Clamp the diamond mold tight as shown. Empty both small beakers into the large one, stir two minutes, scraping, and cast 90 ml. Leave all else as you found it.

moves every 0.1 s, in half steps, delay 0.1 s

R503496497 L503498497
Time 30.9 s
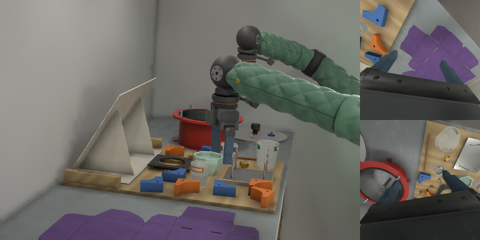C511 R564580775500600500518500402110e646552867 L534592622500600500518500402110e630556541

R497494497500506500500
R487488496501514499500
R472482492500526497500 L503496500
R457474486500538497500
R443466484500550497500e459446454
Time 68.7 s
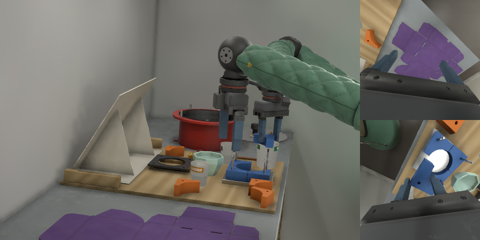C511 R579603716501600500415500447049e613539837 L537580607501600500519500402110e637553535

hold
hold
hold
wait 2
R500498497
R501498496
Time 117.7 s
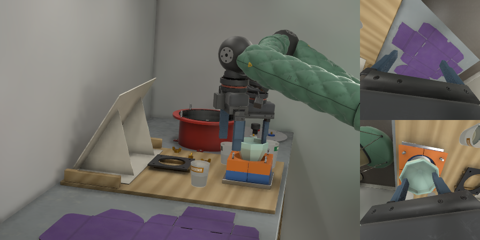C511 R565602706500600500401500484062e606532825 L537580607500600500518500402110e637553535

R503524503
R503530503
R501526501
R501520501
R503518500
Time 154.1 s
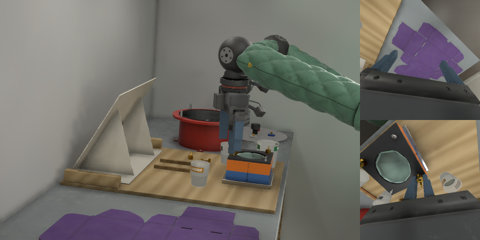C511 R550609697500600500451500413016e596537814 L537580607500600500518500402110e637553535

hold
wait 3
R501498501
R501500501
R501502501
R503504503
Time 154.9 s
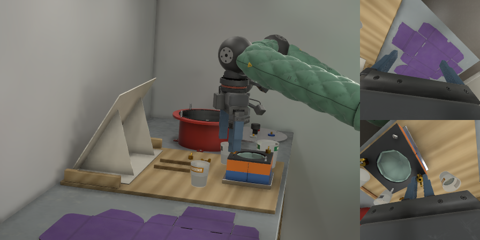C511 R550607697500600500451500413016e596536814 L537580607500600500518500402110e637552535

hold
R503502503
R501502501
hold
hold
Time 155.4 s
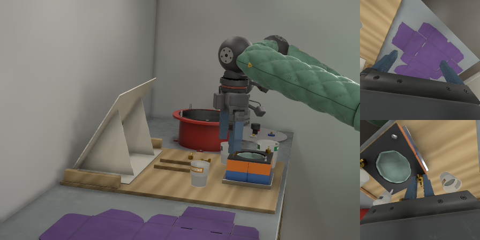C511 R550608697500600500451500413016e596537814 L537580607500600500518500402110e637552535

R501500501
hold
R503502503
R503502503
R501504501
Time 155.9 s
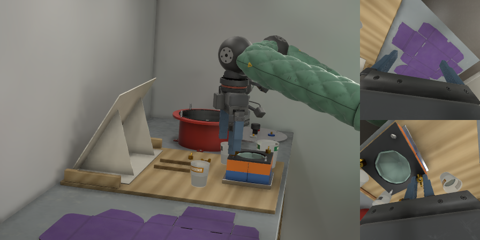C511 R550609697500600500451500413016e596537814 L537580607500600500518500402110e637552535

hold
R503500503
R503502503
hold
hold
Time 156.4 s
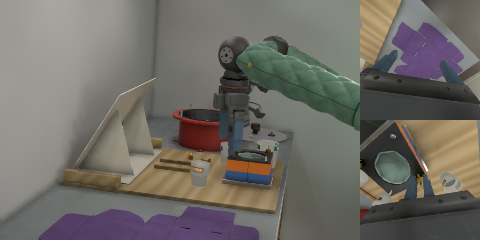C511 R550609697500600500451500413016e596538814 L537580607500600500518500402110e637552535

hold
R501502501
hold
hold
hold
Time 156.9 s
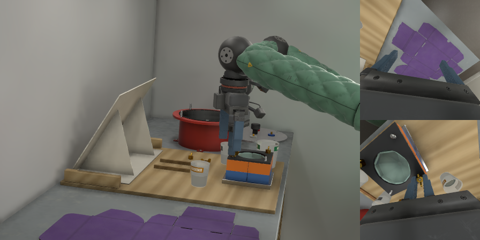C511 R550609697500600500451500413016e596538814 L537580607500600500518500402110e637552535

hold
hold
hold
R504502501
R503502500
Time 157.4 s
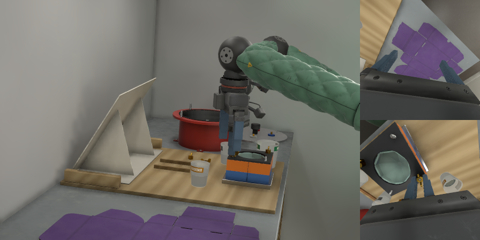C511 R550609697500600500451500413016e596538814 L537580607500600500518500402110e637552535

R501502499
R500502500
hold
hold
R499502501
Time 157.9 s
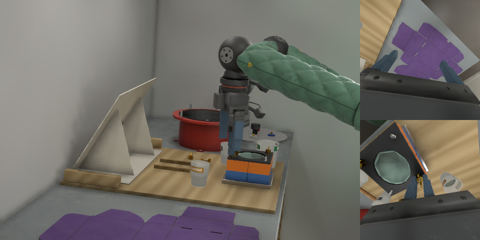C511 R550609697500600500451500413016e595538814 L537580607500600500518500402110e637552535

R499502504
hold
R501502504
hold
R503504506
R504502504
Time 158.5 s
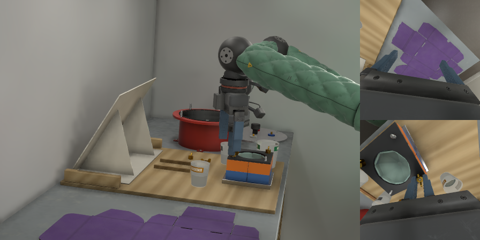C511 R550609697500600500451500413016e595538814 L537580607500600500519500402110e637553535

hold
R506502503
R507502501
hold
R506502500
R504502499
R503502497
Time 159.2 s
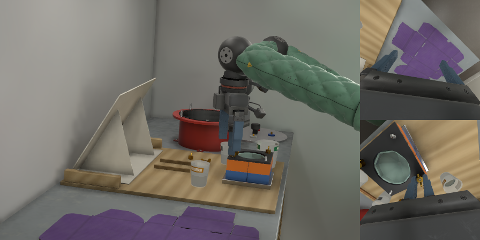C511 R550609697500600500451500413016e596538814 L537580607500600500518500402110e637552535

R500502497
hold
R499502499
R500502500
hold
R499502499
R497502497
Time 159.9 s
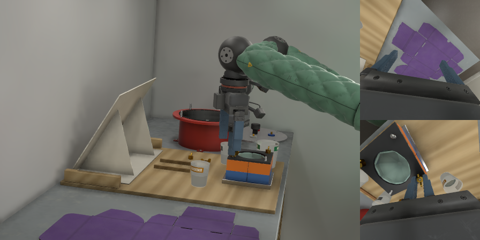C511 R550609697501600500451501413016e595538814 L537580607500600500518500402110e637553535

R496502499
R501498501
hold
hold
hold
hold
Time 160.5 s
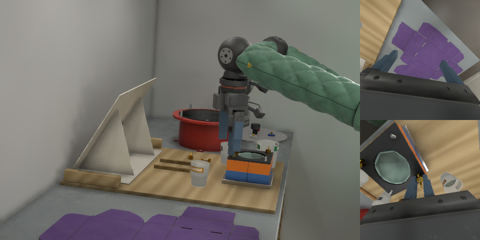C511 R550609697501600500451501413016e595538814 L537580607501600500519500402110e637553535

R501498499500538503500
R500498500500578503500e500482486
R501498501500598503500
R501498501499592501516e504476484
R501498501500562500500
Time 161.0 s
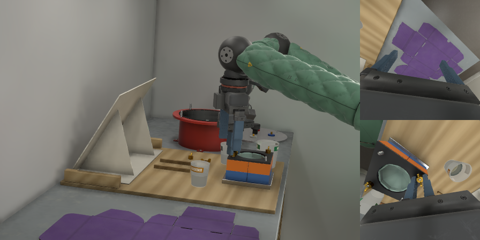C511 R550609697500600500414500448016e596534813 L537580607500600500518500402110e637552535

hold
hold
hold
R503490500
R504482499
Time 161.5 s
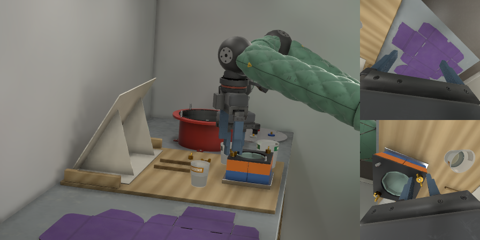C511 R550610697500600500407500465032e598532812 L537580607500600500518500402110e637552535

R508484500
R513492507
R507498521500490500500
R500498537499480501500
R505498541499474501500
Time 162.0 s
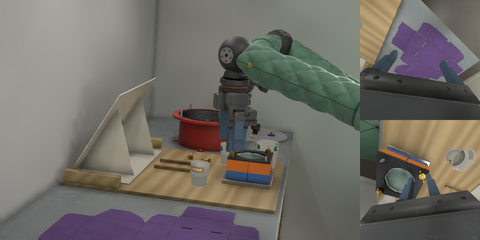C511 R551608699500600500408500460032e599532814 L537580607500600500518500402110e637552535

R514498534500474500500
R524498518500472500500e503510511
R531498505500472500500
R535496490500474500500
R531496477501474499500
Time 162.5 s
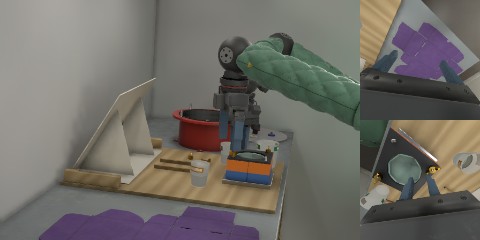C511 R555608705499600500420499440032e602535821 L537580607500600500519500402110e637552535

R521496470501474499500
R510498467500474500500
R495498470500472500500
R483498478500472500500
R470498488500474500500e479512476
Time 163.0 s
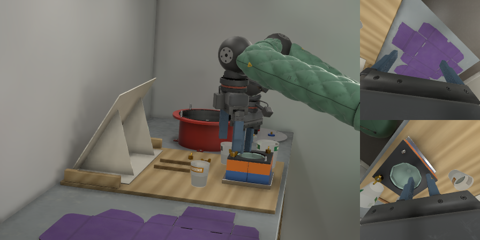C511 R557608698500600501437500423032e599535817 L537580607500600500518500402110e637552535

R462498499499474501500e483514483
R459498513499474501500
R459498524500474500500
R471498533500474500500
R483498534500474500500
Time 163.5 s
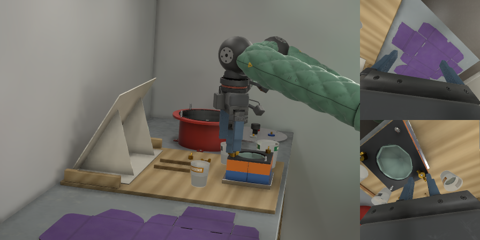C511 R548608700500600500457500410032e596538816 L537580607500600500519500402110e637553535

R502498533499474501500
R514496528500474500500
R528496520500474500500e504508513
R535496510500474500500
R537498497501474501500
